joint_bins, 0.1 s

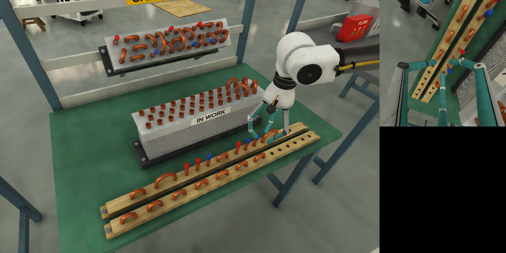R joints 47 72 -75 129 62 -78 59, 397 -322 100, 0 0 -100, 100 -1 0, 38, tips 0 -25 199, 22 13 200, -22 13 200. Torso joints 442. Base. Camera 85 134 620, 62 -34 -70, -46 -89 2

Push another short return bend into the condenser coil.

124 125 126 124 124 132 128 56 128 128 128 128 128 128 128 128 128 128 128 128 128
